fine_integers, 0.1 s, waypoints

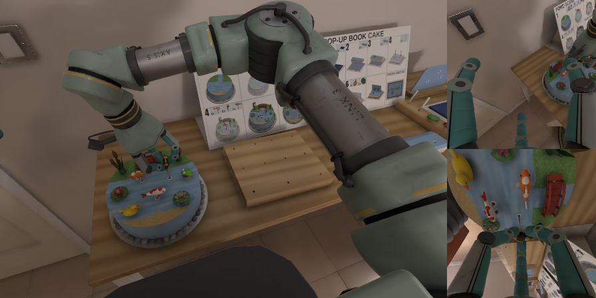R 471 2 152, 5 -25 -97, 82 -54 18, 15, tips 0 -13 147, 13 8 146, -15 9 148. L 464 295 309, 76 -46 -46, -36 -89 28, 142, tips 0 82 147, 71 -41 147, -71 -41 147. Base. Head -19 46. Camera 101 -23 550, 65 -22 -72, -32 -95 0
47091,212,15155,25572,13465,-1071,1472,0,-1329,14681,1341,780,14640,-1503,854,14761,46409,29465,30875,23566,-2617,13018,14210,0,8200,14657,7109,-4104,14653,-7109,-4104,14653,0,0,0,-3271,8041

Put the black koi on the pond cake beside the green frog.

47091,247,14638,25562,13485,-1090,120,0,-906,14477,841,860,14475,-615,260,14276,46435,29433,30878,23567,-2627,13032,14210,0,8202,14656,7111,-4105,14652,-7111,-4104,14652,45,61,1,-3265,8041
